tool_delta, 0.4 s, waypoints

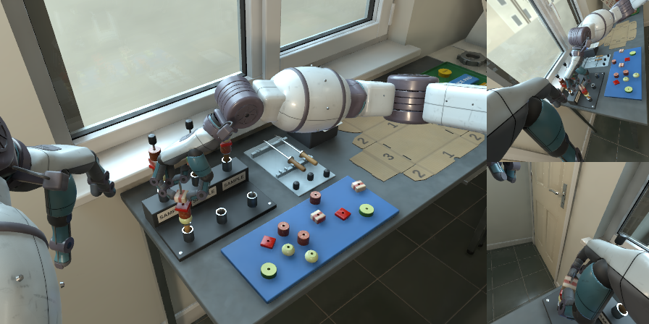R -155 633 668, -7 94 -33, -98 0 22, 10, tips 25 36 133, 27 78 135, 9 55 79. L -256 459 445, 0 100 0, -15 0 -99, 119, tips 22 14 152, 30 -130 154, 6 -130 154. Base. Camera 1576, -2 62 78, 100 3 0

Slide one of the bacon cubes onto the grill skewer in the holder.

R495500515500500500490t501503499i501494498m500500500 L500500501 B500500500
